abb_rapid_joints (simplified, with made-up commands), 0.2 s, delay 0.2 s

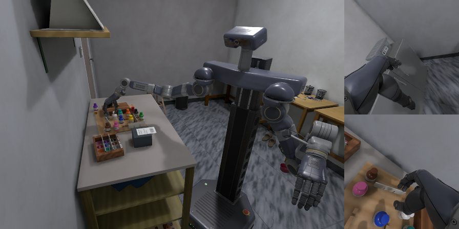R joints 81 72 -54 47 64 -66 -20, 442 -716 98, 0 0 -100, 90 -43 0, 33, tips 15 23 125, 23 71 125, 6 71 126, -10 40 66, -22 39 59. L joints 99 37 -42 129 56 -99 -5, 341 419 172, 20 4 -98, -96 -17 -20, 96, tips 15 12 123, 21 -106 124, 4 -106 125, -13 -107 122, -28 -104 102. Torso joints 519. Base. Camera 975 439 680, -63 -64 -44, -72 69 3
T_ROB_R: MoveAbsJ [80.8,72.0,-54.3,46.8,64.2,-66.0,-19.8], v10, fine, tool0;
T_ROB_R: g_MoveTo 32.7;
T_ROB_R: Set_thumb [15.0,23.2,124.6];
T_ROB_R: Set_index [23.4,70.9,125.5];
T_ROB_R: Set_middle [5.9,70.9,125.8];
T_ROB_R: Set_ring [-9.8,40.2,65.8];
T_ROB_R: Set_little [-21.5,39.0,59.5];
T_ROB_L: MoveAbsJ [99.0,37.0,-42.1,128.5,55.9,-99.3,-4.7], v10, fine, tool0;
T_ROB_L: g_MoveTo 96.0;
T_ROB_L: Set_thumb [15.0,12.0,123.1];
T_ROB_L: Set_index [21.1,-105.7,124.2];
T_ROB_L: Set_middle [4.0,-106.2,125.3];
T_ROB_L: Set_ring [-12.5,-106.9,121.5];
T_ROB_L: Set_little [-28.1,-104.4,102.2];
Set_torso [519.1];
Set_base [0.0,0.0,0.0];

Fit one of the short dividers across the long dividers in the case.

T_ROB_R: MoveAbsJ [82.3,71.4,-53.1,47.4,67.5,-68.3,-28.2], v60, fine, tool0;
T_ROB_R: Set_thumb [15.1,22.7,124.8];
T_ROB_R: Set_middle [5.9,70.9,125.7];
T_ROB_R: Set_ring [-9.9,40.6,65.0];
T_ROB_R: Set_little [-21.4,39.1,59.3];
Set_base [0.0,-0.2,0.0];
